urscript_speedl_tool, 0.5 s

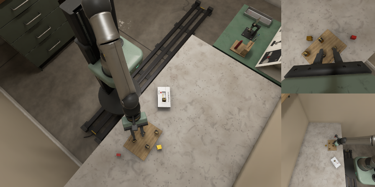R -14 858 100, 15 83 -54, -97 1 -25, 32. Camera 1790, 0 94 35, 100 0 0

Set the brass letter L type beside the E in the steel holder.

speedl(in_tool([0.003, 0.013, 0.006, 0.12, 0.11, -0.17]), a=5)
rq_move(182)
